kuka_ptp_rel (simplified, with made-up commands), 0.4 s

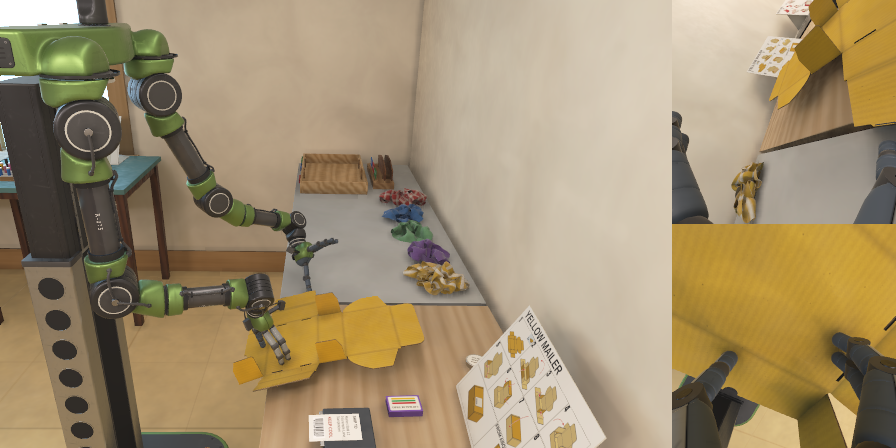R joints -22 -6 90 32 -81 65, 418 -38 839, 31 0 -95, 58 -79 19, 104, tips 0 -61 146, 12 60 147, -12 60 146. L joints 35 18 52 46 -88 -83, 568 299 927, 63 -77 -11, -38 -18 -91, 126, tips 0 103 126, 12 -102 129, -12 -101 129. Torso joints 775. Base. Camera 535 -1234 1739, 4 92 -39, 100 -3 3

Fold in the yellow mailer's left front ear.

R: PTP_REL {A1 -0.02, A2 0.06, A3 -0.07, A4 -0.01, A5 0.00, A6 0.03}
R: GRIP(92.7)
R: SET_thumb({thumb_x 0.0, thumb_y 5.3, thumb_z 0.7})
R: SET_index({index_x 0.0, index_y -7.4, index_z 1.1})
R: SET_middle({middle_x 0.0, middle_y -5.9, middle_z 1.2})
L: PTP_REL {A1 0.00, A2 0.11, A3 -0.20, A4 0.00, A5 0.05, A6 -0.05}
